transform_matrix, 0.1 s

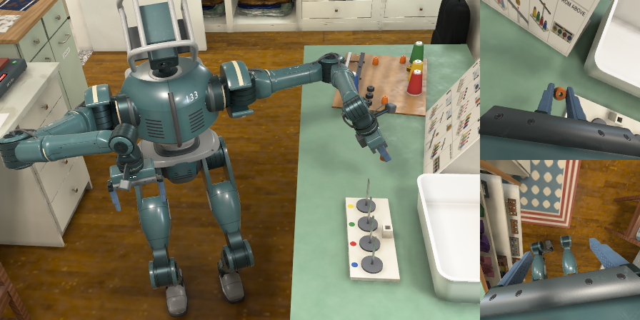R 392 -140 209, 0 0 -100, 0 -100 0, 110. L 340 598 144, 7 49 -87, 99 -15 -1, 23. Base. Camera 1465 -52 1168, -76 14 -63, 23 97 -7
right matrix: 1.000 0.000 0.000 0.392 0.000 -1.000 0.000 -0.140 0.000 0.000 -1.000 0.209; gripper: 0.110
left matrix: 0.131 0.989 0.067 0.340 0.857 -0.147 0.494 0.598 0.498 -0.007 -0.867 0.144; gripper: 0.023
base: 0.000 0.000 0.000

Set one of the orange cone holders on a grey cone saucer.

left matrix: 0.160 0.984 0.083 0.391 0.852 -0.180 0.491 0.571 0.498 -0.007 -0.867 0.151; gripper: 0.001
